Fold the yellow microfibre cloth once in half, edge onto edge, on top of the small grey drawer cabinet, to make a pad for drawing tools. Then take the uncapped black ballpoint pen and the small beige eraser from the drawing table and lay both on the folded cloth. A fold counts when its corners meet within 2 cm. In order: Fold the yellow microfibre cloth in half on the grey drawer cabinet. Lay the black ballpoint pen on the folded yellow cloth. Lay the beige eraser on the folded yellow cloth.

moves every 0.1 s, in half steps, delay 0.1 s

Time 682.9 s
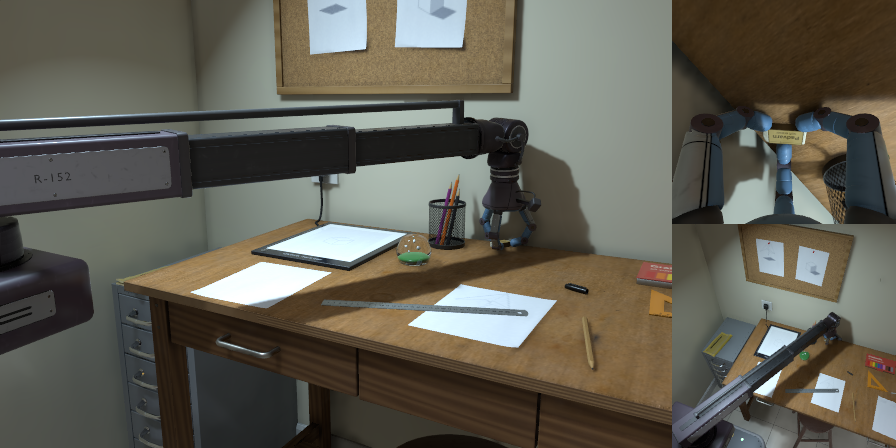C513 R586589575505600507400504505030t500477633i519511632m480511633e562528558

Rt500501498i497498498m505497496
Rt500503498i496498498m506497497
Rt500503499i496499499m505497498
hold
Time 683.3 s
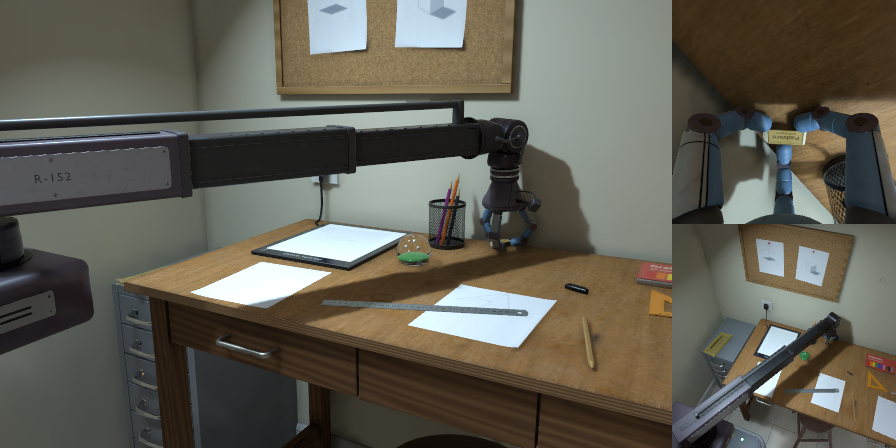C513 R586589575505600507400504505028t500477631i519509631m482511632e561528558

hold
R500496500
R500484500m504496498e500486500
R500468500e500468500
R500446500e498454498
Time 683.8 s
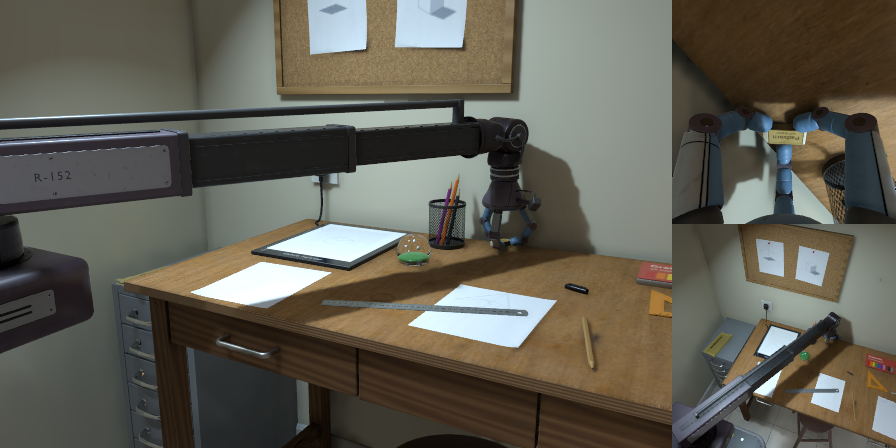C513 R586588575505600507400504505028t500477632i518509632m481511632e561527557

R500430500e498442498
R500424500e498438498
R500422500e498436498
R500422500e498436498
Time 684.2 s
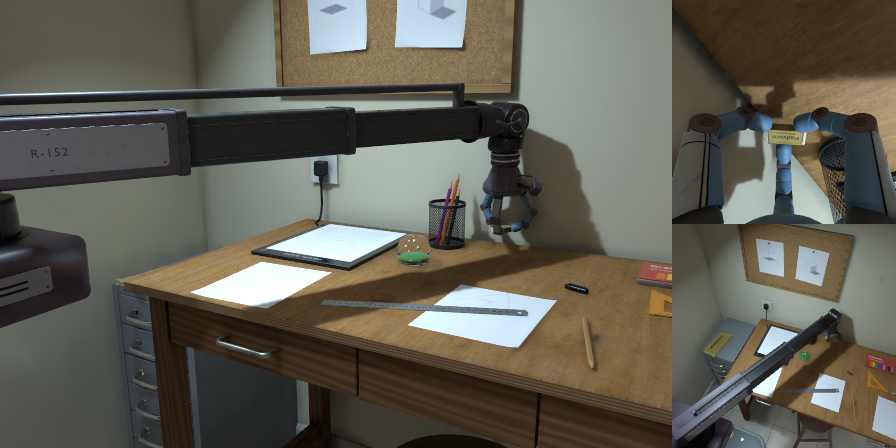C513 R586580575505600507400504505028t500477632i518509631m481510632e561520557

R500424500e500436498
R500432500i497501499e500436500
R500450500e500450502
hold
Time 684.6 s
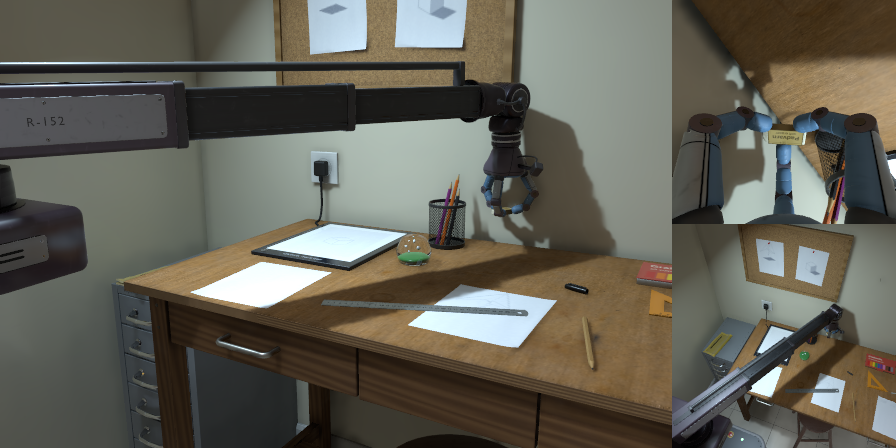C513 R586570575505600507400504505028t500477632i518509631m481510632e561510557

hold
hold
hold
R493500484
R486500465
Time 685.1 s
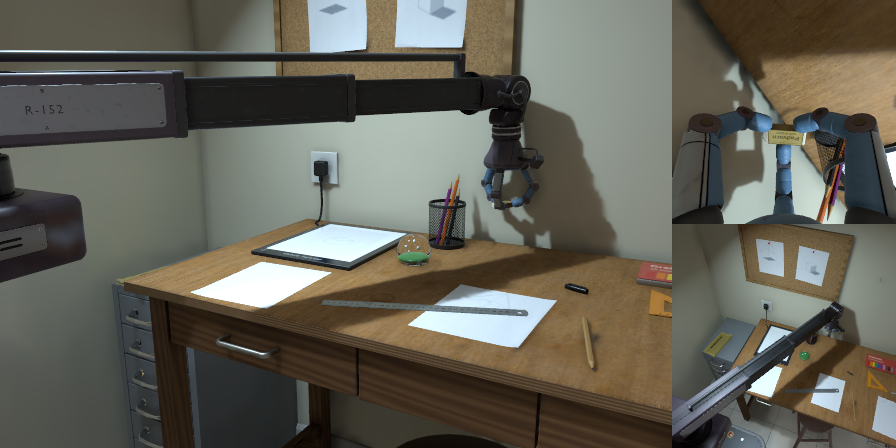C513 R586567575505600507400504505028t500477632i518510631m481510632e561506558

R472500431500504500500
R457500406498508502500
R434500393498514502500
R410500393496520502500
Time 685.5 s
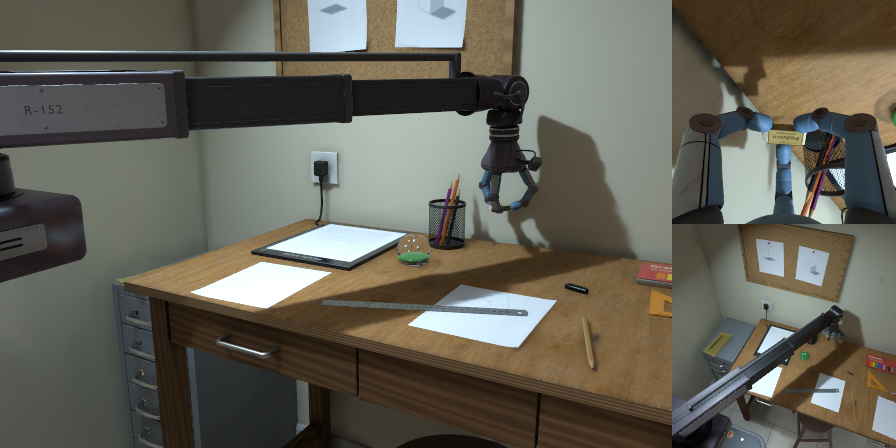C513 R582567565504600507400504507028t500477632i518510631m481510632e558506551

R385500414496530502500
R366500437494540504500
R356500464494548504500
R351500484496552504500
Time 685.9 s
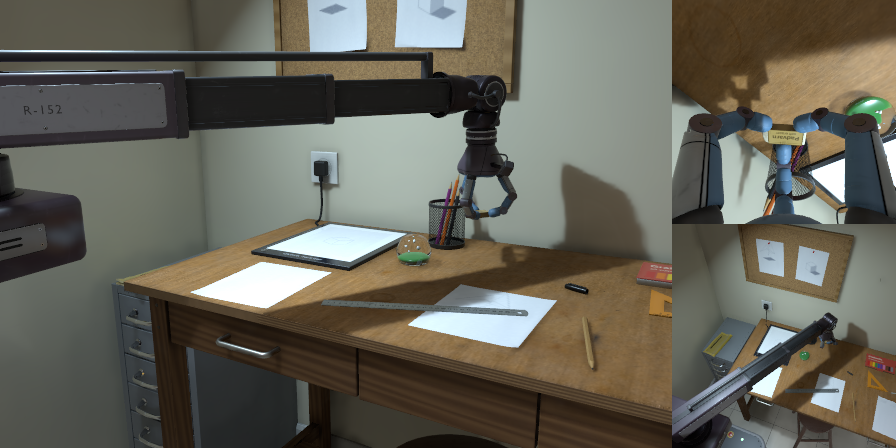C513 R565567552504600504403503523028t500477632i518510631m481510632e543506538

R350500498496554504500i497502499m504495498
R352500508498554504500
R359500518498556504500
R365500523498556502500
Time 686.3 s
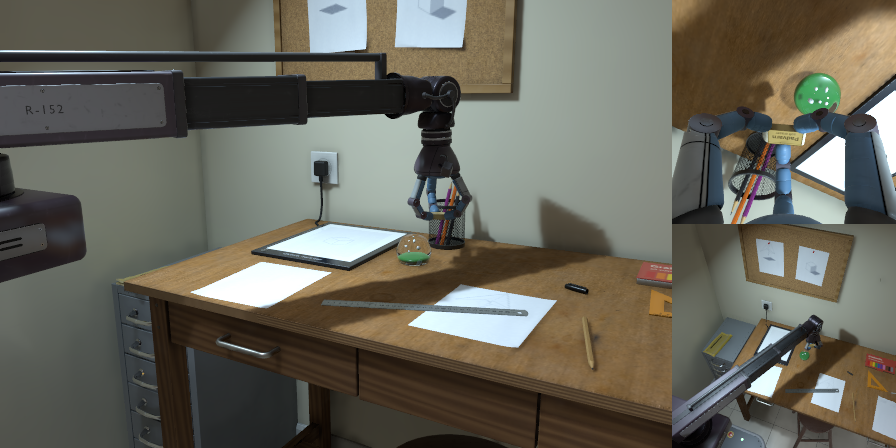C513 R542567551503600502413502549028t500477632i518510631m480510633e522506537

R371500527498556502500
R377500531500554502500
R384500534500554502500
R388500536500554502500
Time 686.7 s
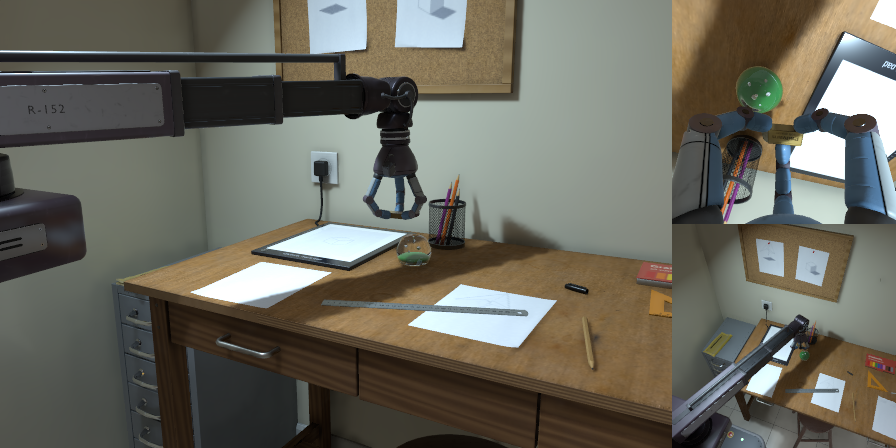C513 R523567555502600500430501571028t500477632i517510631m480510633e504506540

R390500540500554502500
R392500542500554502500
R394500544500556502500
R394500546500556502500
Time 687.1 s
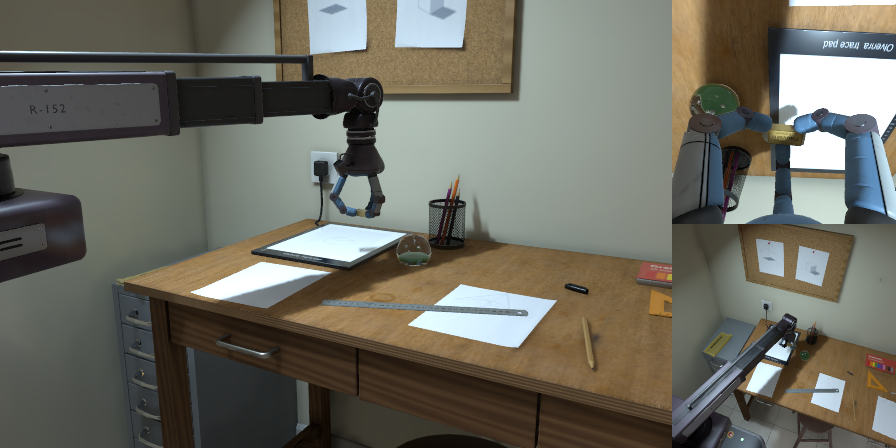C513 R504567562502600500456501590028t500477632i517510631m480510633e485506546

R394500550500556502500
R393500552500554502500
R391500554502554502500
R389500558502554502500
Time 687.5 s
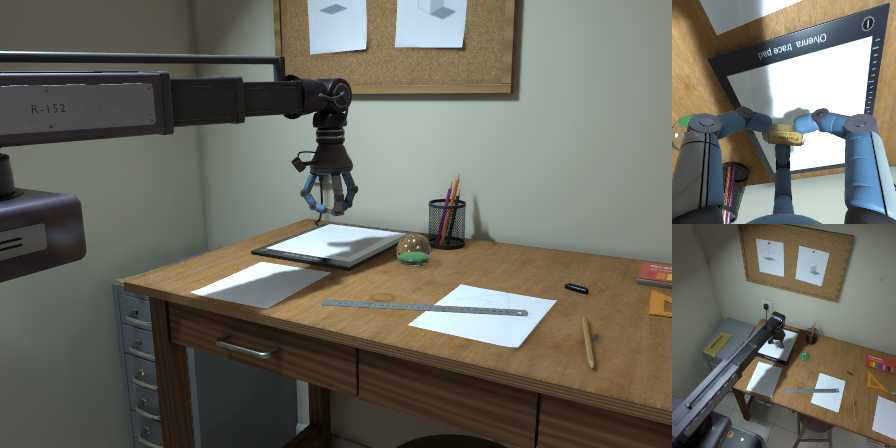C513 R490567569501600499480501598028t500477632i517510631m480510633e474506550

R385500560502556502500
R381500564500556502500
R375500567500556502500i498500499m506497497
R369500569500554500500
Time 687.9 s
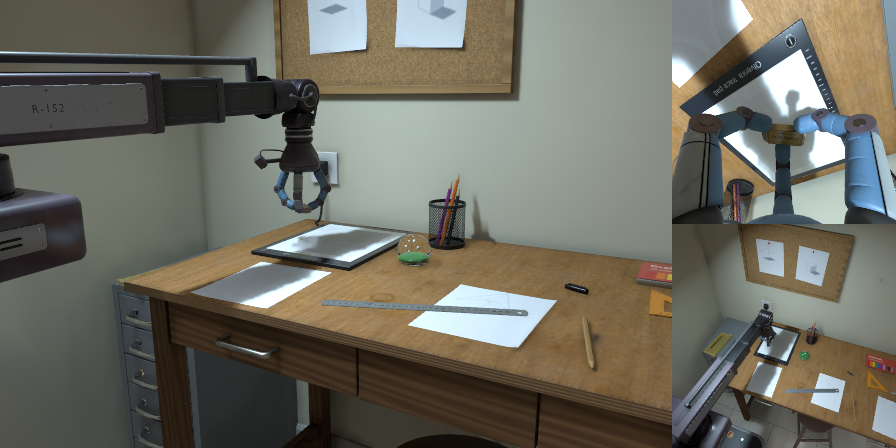C513 R473567578500600500509500600028t500477632i517510631m480510633e460506557

R366500571500554500500
R364500571500554500500
R364500573500556500500
R362500573500554502500
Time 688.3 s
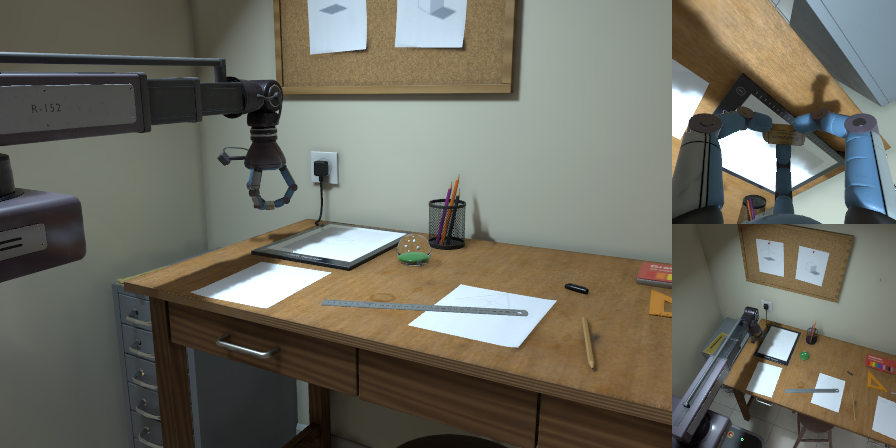C513 R453567588500600499536500593028t500477632i518510631m481510632e443506566

R362500573502554502500
R360500574502552502500
R360500574502552500500
R360500574500550500500
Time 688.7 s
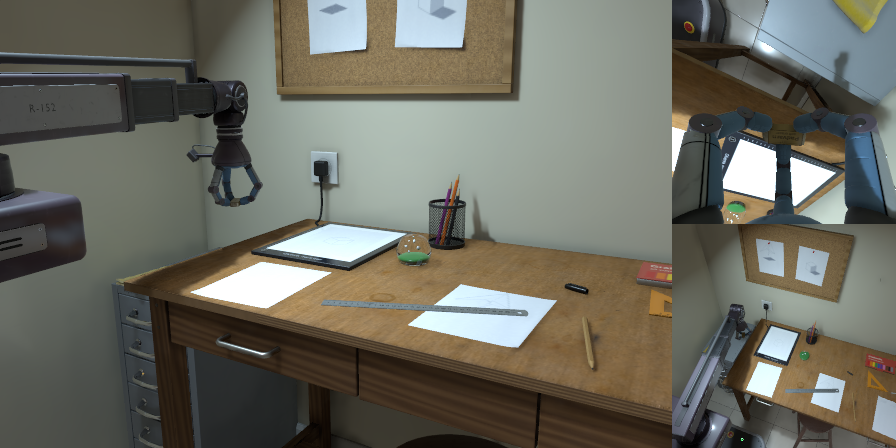C513 R432567600500600500560500580028t500477632i518510631m481510632e425506575

R360500574500550500500
R362500571500548502500
R362500571500546502500
R362500571500544502500
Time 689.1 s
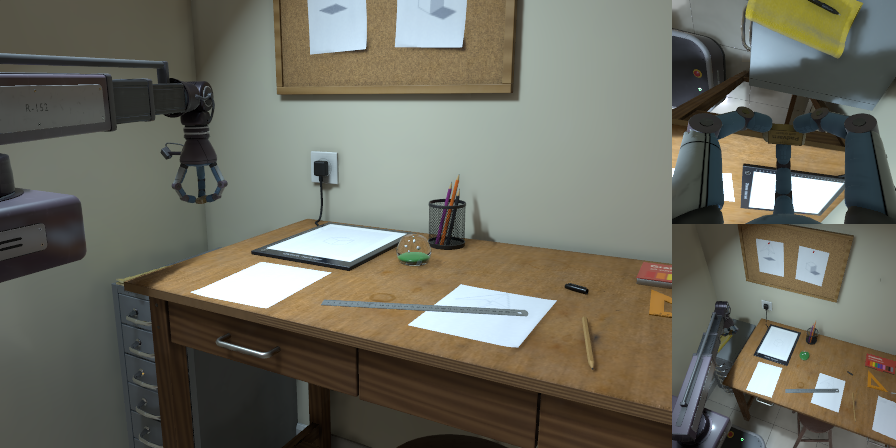C513 R411567611500600500579500562028t500477632i518510631m481510632e407506585

R365500569500542500500
R373500567500538500500
R395500554500532500500
R418500542502524500500
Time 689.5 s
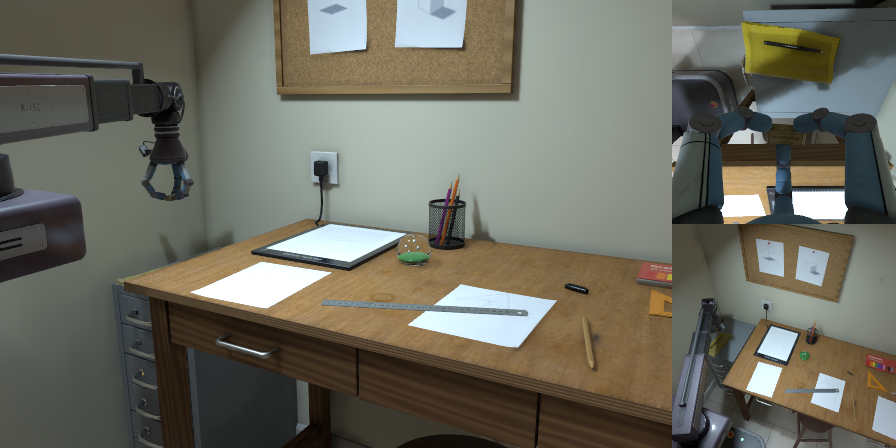C513 R389567622500600499591500542028t500477632i518510631m481510632e387506598

R449500525
hold
R490500505500502502500
hold
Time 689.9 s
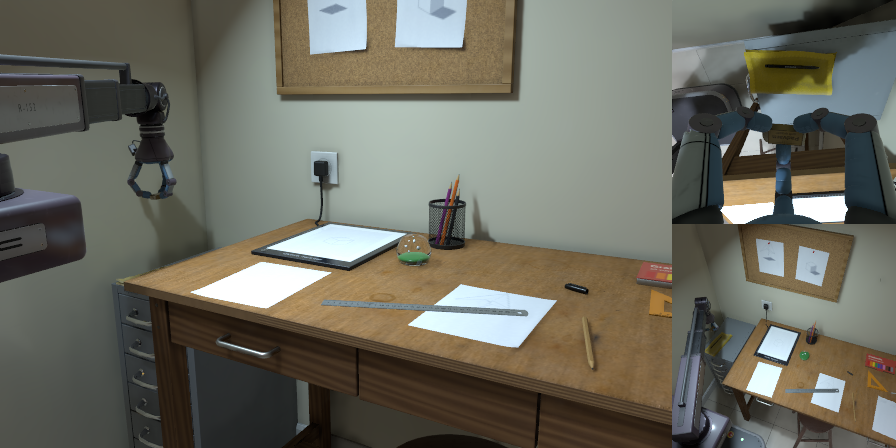C513 R383567625500600500593500536028t500477632i518510631m481510632e381506600

hold
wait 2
R500504500
R500514500e500516500
R500528500e500530500
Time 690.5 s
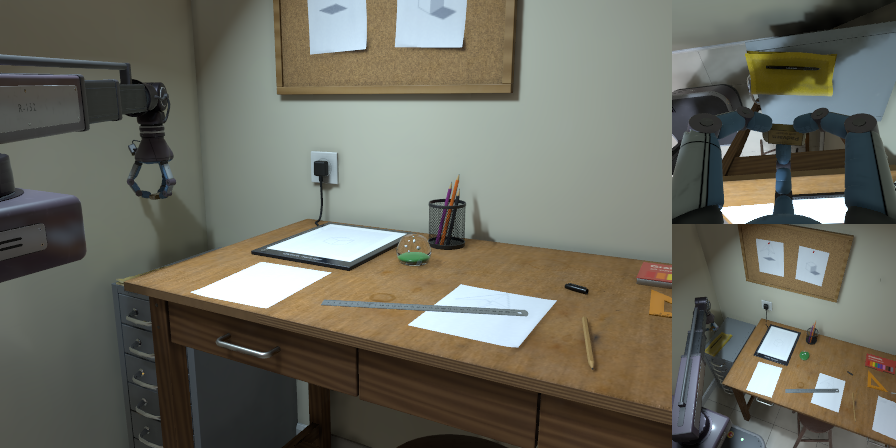C513 R383567625500600500593500536028t500477632i518510631m481510632e381506600

R500544500e500544500
R500560500e500554500
R500572500e500562500
R500578500e500564500
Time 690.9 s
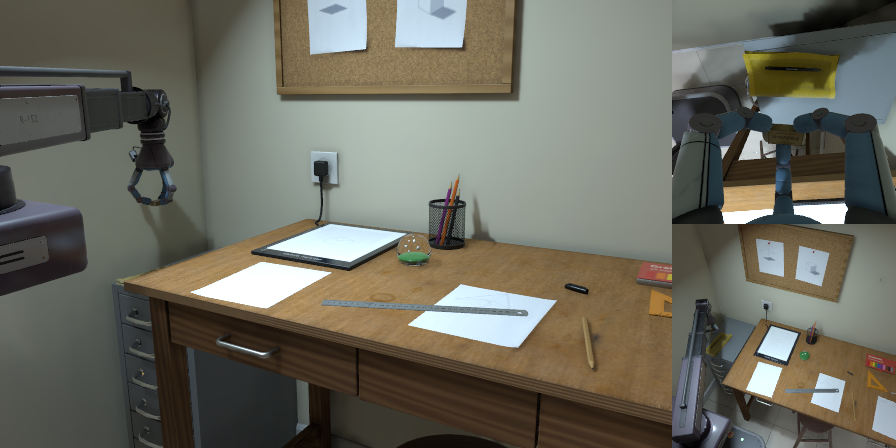C513 R383573625500600500593500536028t500477632i518510631m481510632e381511600

R500578500e500564500
R500578500e500564500
R500576500e500564500
R500578500e500564500
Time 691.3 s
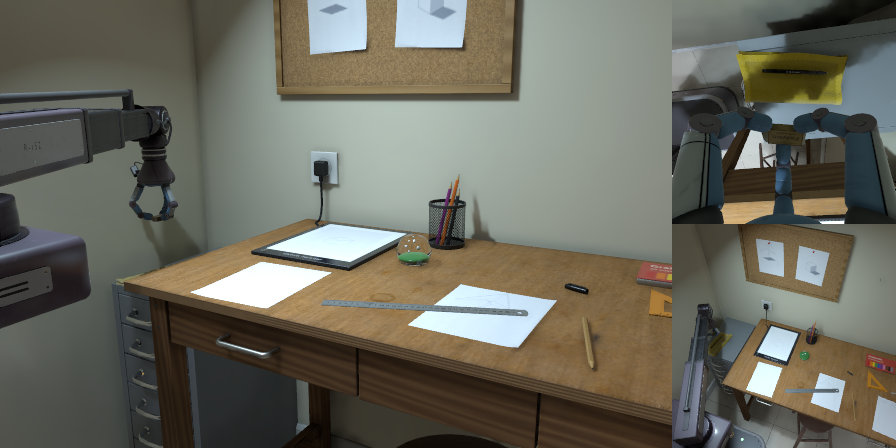C513 R383583625500600500593500536028t500477632i518510631m481510632e381521600

R500578500e500564500
R500578500e500564500
R500580500e500564500
R502578500e500564500
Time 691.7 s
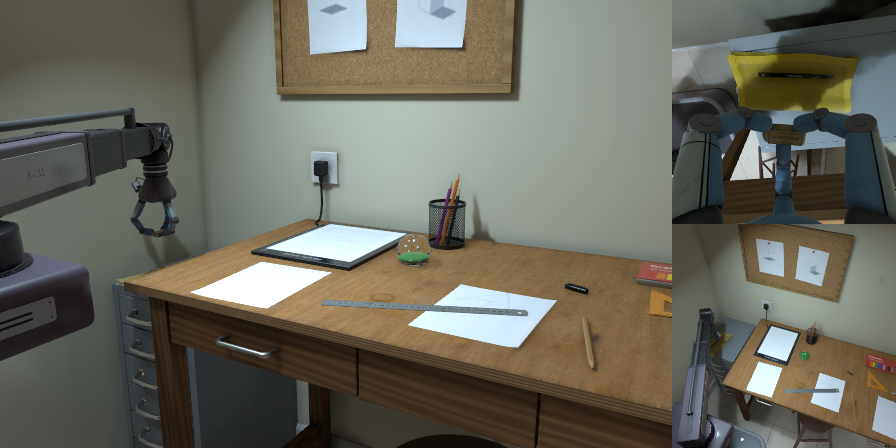C513 R383593625500600500593500536028t500477632i518510631m481510632e381531600

R502578500e500564500
R502578500e500564500
R500578500e500564500
R500578500e498564500
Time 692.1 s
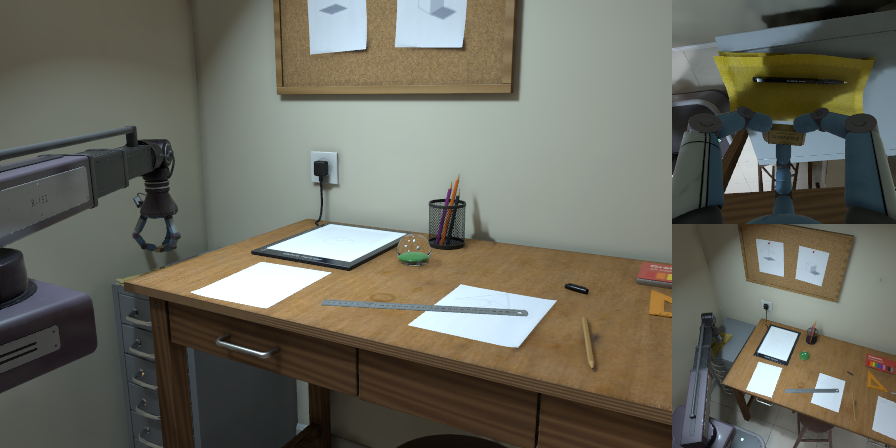C513 R383603625500600500593500536028t500477632i518510631m481510632e381541600

R500578500e498564500
R500574500e498564500
R500564500e498564500
R500550500e498552500
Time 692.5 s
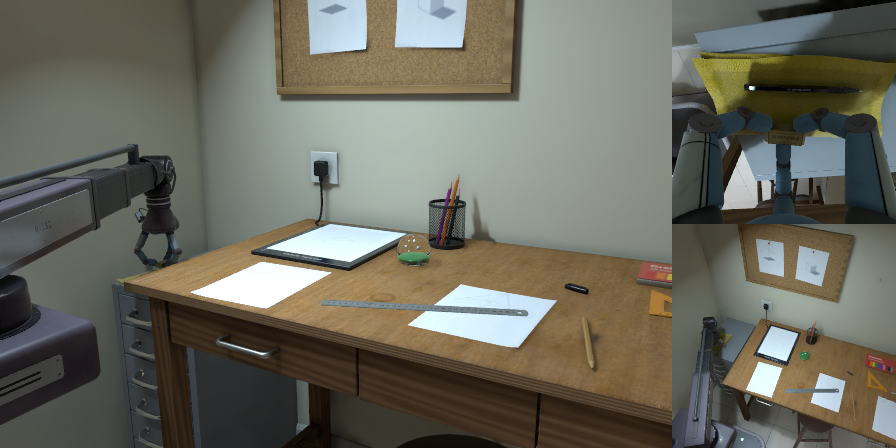C513 R383613625500600500593500536028t500477632i518510631m481510632e381551600

R500532500e498532500
Rt500503499i496498498m506497497
hold
hold
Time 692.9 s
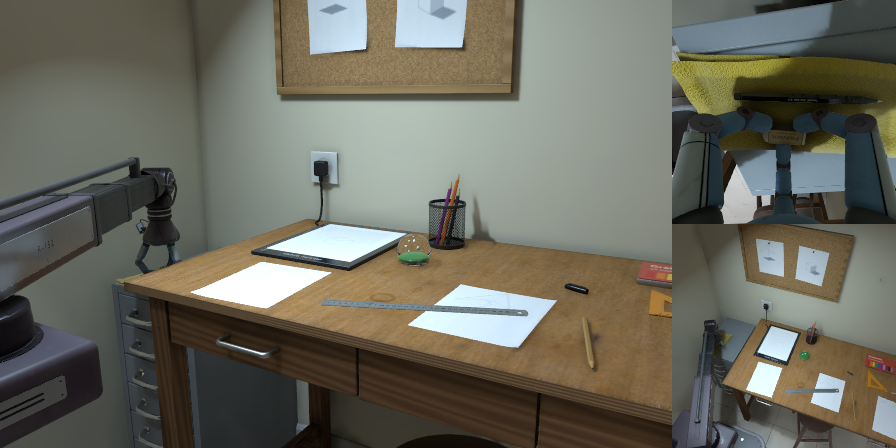C513 R383619625500600500593500536028t500477632i518510631m481510632e381557600

Rt500503499i497499499
Rt500502499i498501499m504497498
Rt500498500i502503500m500500499
Rt500495500i506505501m496502500
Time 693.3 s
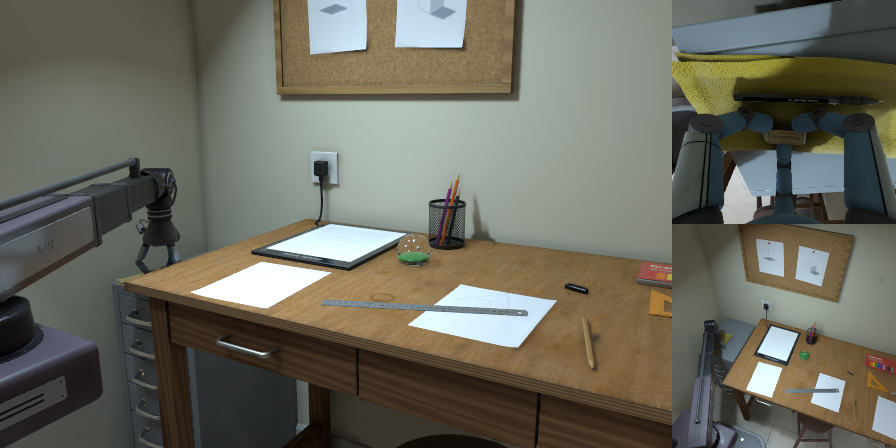C513 R383619625500600500593500536026t500478632i517508631m481511632e381558600

Rt500495501i506505502m495503500
Rt500496501i506505502m495503501
Ri503502501
Ri501501500m499500500
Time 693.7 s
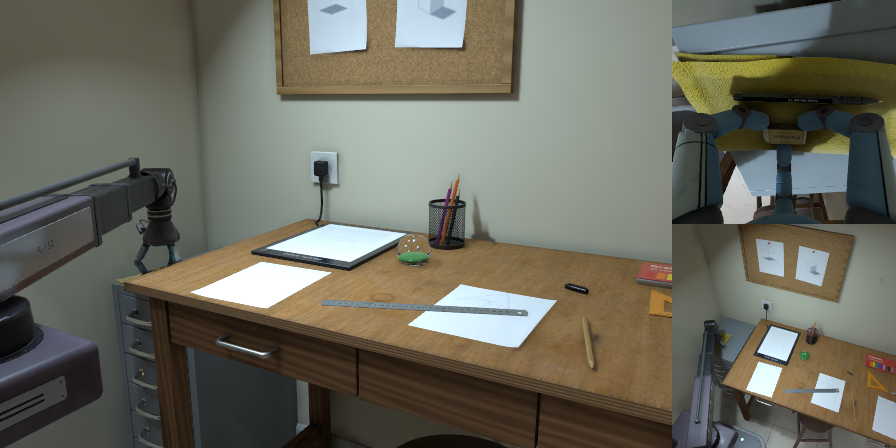C513 R383619625500600500593500536038t500473633i523513633m477513632e381558600

hold
hold
Rt500501500
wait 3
R500494500e500494500
R500482500e500482500
R500468500e500468500
R500452500e500454500
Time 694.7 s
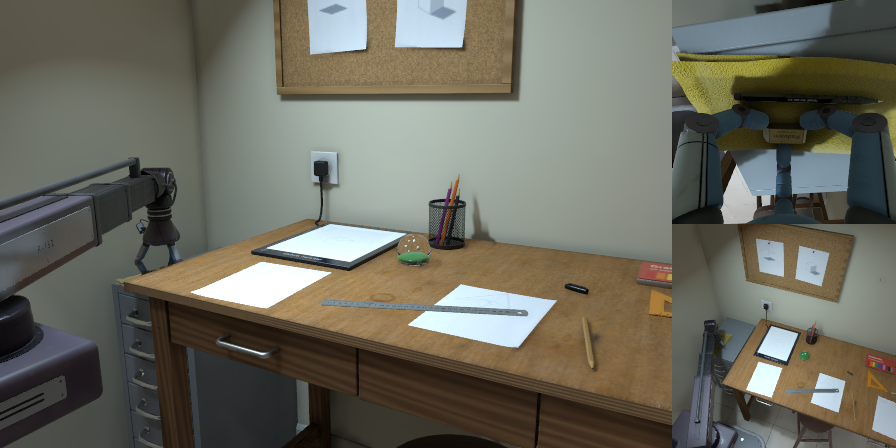C513 R383618625500600500593500536039t500473633i524514633m476514633e381557600

R500438500e498444500
R500426500e498438500
R500422500e498436500
R500422500e500436500
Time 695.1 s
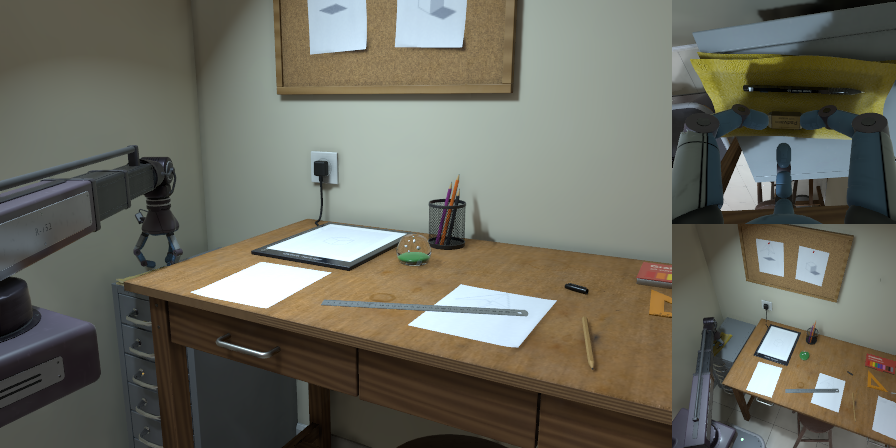C513 R383610625500600500593500536039t500473633i524514633m476514633e381547600

R500422500e500436500
R500422500e500436500
R500422500e500436500
R500420500e500436500
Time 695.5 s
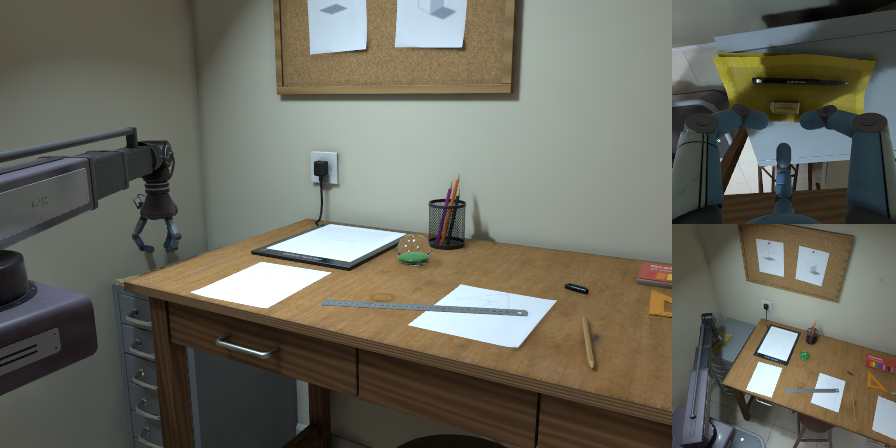C513 R383601625500600500593500536039t500473633i524514633m476514633e381539600

R500422500e500436500
R500422500e500436500
R500422500e500436500
R500420500e500436500
